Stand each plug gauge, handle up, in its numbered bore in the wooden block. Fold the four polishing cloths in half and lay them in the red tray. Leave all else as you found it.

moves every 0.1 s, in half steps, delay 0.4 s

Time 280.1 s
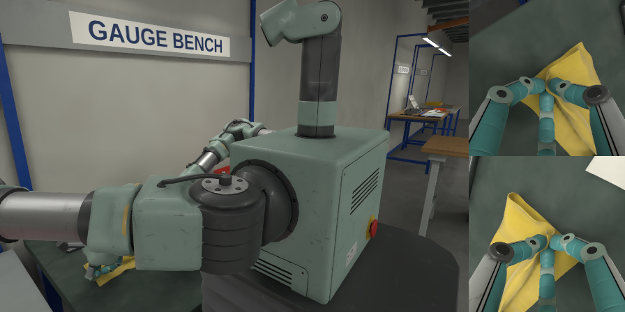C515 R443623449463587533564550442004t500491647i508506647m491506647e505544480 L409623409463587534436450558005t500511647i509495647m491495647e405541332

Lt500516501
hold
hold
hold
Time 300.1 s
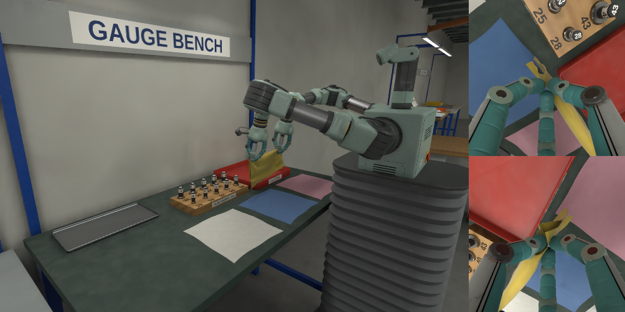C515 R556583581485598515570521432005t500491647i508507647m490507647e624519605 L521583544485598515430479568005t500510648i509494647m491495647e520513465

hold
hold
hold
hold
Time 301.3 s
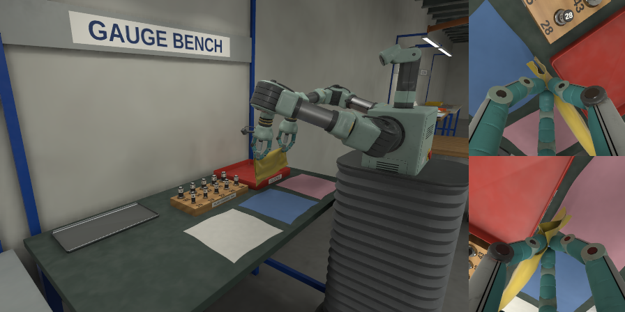C515 R562583586485598515570521432005t500491647i508508647m490507647e631519613 L527583550485598515430479568005t500510648i509494647m491495647e527513472

hold
R502498503 L504498502
R503498508 L503498508
R502498518501500502500 L503498515501500502500
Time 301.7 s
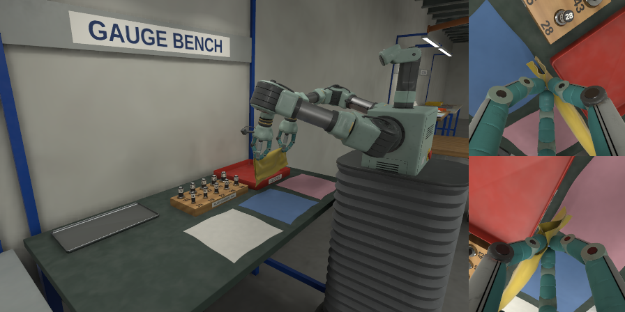C515 R561583586485598515570521432005t500491647i508508647m490507647e631519613 L527583550485598515430479568005t500510648i509494647m491495647e527513472

R502498525502500503500 L502498525502500503500
R501498538503498505500 L503498537503498505500
R501500545504498507500 L504498546506498506500
R500500558506498506500 L503498555506498506500
R499500568507498507500 L502500565507498507500
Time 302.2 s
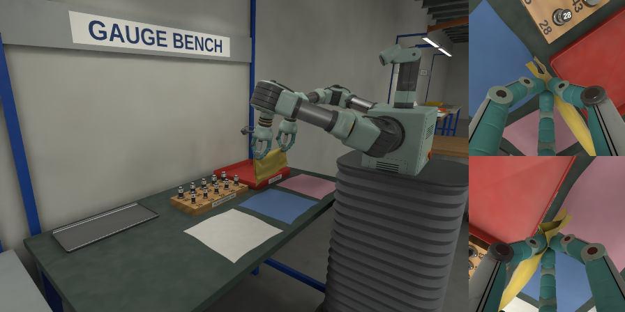C515 R561583587485598515570521432005t500491647i508508647m490507647e631519613 L527583551485598515430479568005t500510648i509494647m491495647e527513473

R497500576507498507500 L501500574507498507500
R496502584508496509500 L498502580508496509500
R493506584508496509500 L493504581508496509500
R486508581508498509500 L490508579508496509500
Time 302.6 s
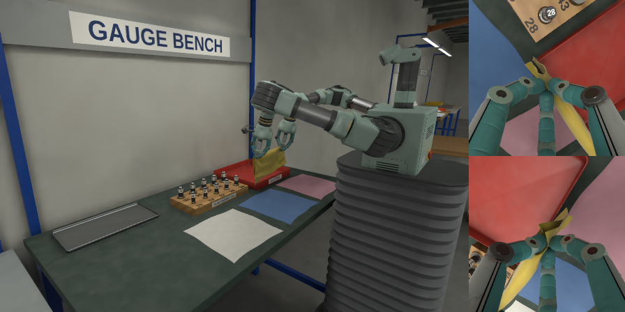C515 R561583595482597517570525434005t500491647i508508647m490507647e634520615 L526583559482597518430475567005t500510648i509494647m491495647e528514479

R482512571508498509500 L484510570508498509500
R477512563508498509500 L480514561508498509500
R473516554508498509500 L473516554508500509500
R468516550508500509500 L469518547508500509500
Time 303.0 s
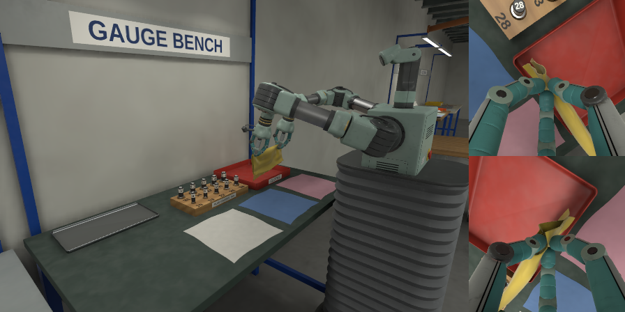C515 R560584607478595521570530436005t500491647i508508647m490507647e639521619 L526584570478595521430470565005t500510648i509494647m491495647e530515489

R465520545508500509500 L464520543508500509500
R463522541507500507500 L461520540508500509500
R462522537507500507500 L464522536507500507500
R464522533507500507500 L466520532507500507500
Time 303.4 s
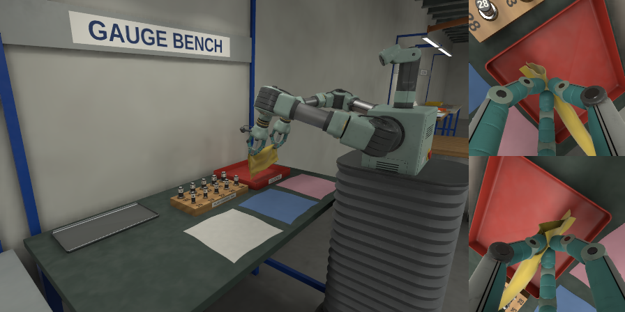C515 R555587619473593525569537438005t500491647i508507647m490507647e640524621 L522587582473593525431463562005t500510648i509494647m491495647e532518498

R470516527507500507500 L472516526506500506500
R475514521 L475512521506500506500
R484508515503500505500 L483508514
R489504509 L491504508502500503500
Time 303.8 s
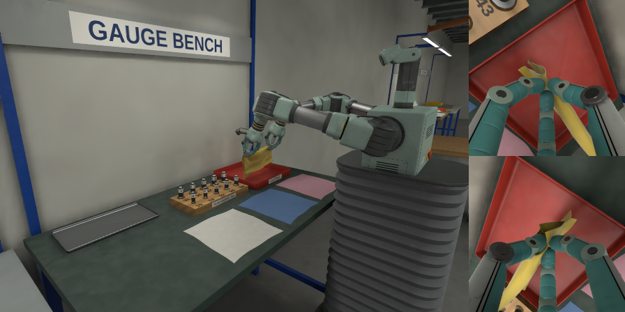C515 R549591626469591528568542439005t500491647i508507647m490507647e637529620 L515591589469591528432458561005t500510648i509494647m491495647e533523502

L496500505
hold
L502498499
hold
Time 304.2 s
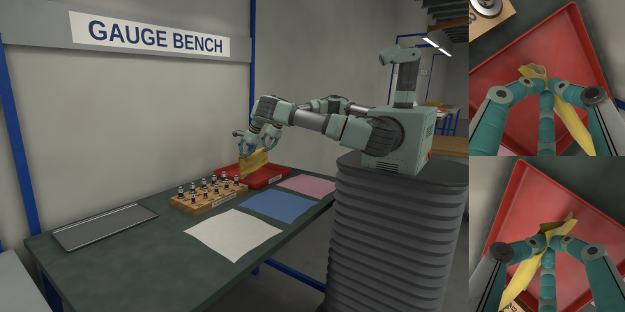C515 R544593630467589530567545441005t500491647i508507647m490507647e634532619 L511593593467589531434455560005t500510648i509494647m491495647e533526505

hold
hold
hold
hold
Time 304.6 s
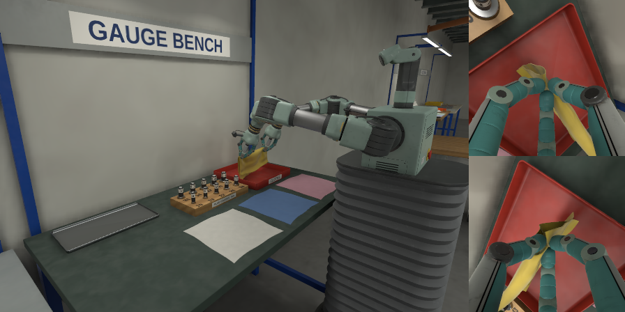C515 R544593631466589530566546441005t500491647i508507647m491507647e634533619 L510593594466589531434454560005t500510648i509494647m491495647e534527506

R502496496 L502496496
hold
hold
L501496497
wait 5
R500500500 L502500499
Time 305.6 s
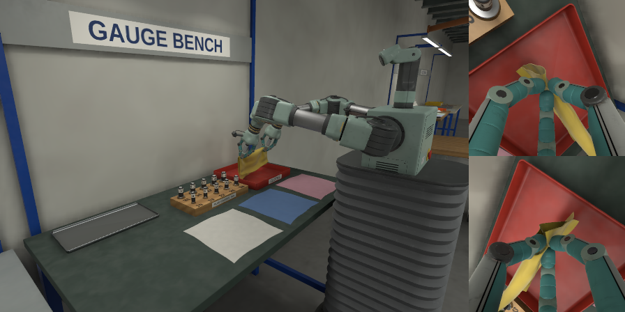C515 R544593630466589530566546441005t500491647i508507647m491507647e634533619 L510593593466589531434454560005t500510648i509494647m491495647e533527506

R498504501 L500504500
R494510506501500502500 L495510503501500502500
R492514510 L491516508
R489518512502500503500 L488520510502500503500
R485518514504500502500 L485520514
R484518515505500504500 L483516514505500504500
R483514518505500504500 L482514517505500504500
